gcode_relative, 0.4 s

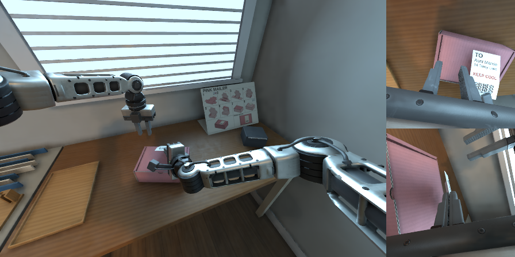R 482 132 167, 77 53 -36, 41 2 91, 0. L 552 241 202, 0 0 -100, 4 -100 0, 30. Base. Camera 127 6 546, 80 5 -59, 6 -100 0

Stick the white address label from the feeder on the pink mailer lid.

T1 G91 G1 X0.0 Y-0.8 Z-1.0 A0.0 B0.0 C0.0 S0.0
